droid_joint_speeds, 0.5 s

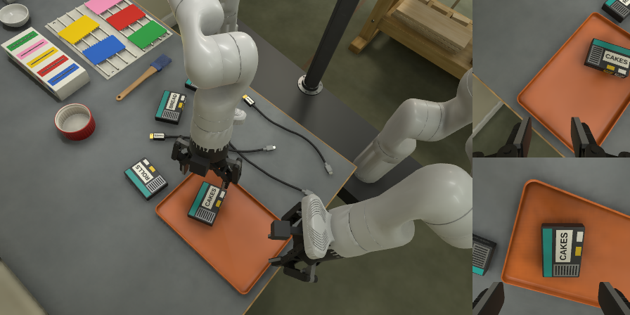R joints 19 49 -57 66 47 76 133, 512 82 123, 16 7 -98, -41 91 0, 85. L joints -37 14 -32 105 -20 47 64, 519 298 171, 33 -33 -88, -72 -70 0, 39. Camera 700 289 785, -37 -26 -89, -71 70 9

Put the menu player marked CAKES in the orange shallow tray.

[-0.04, -0.07, -0.03, 0.05, -0.04, 0.02, -0.01, 0.00, 0.00, 0.00, 0.00, 0.00, 0.00, 0.00, 0.00, 0.54]
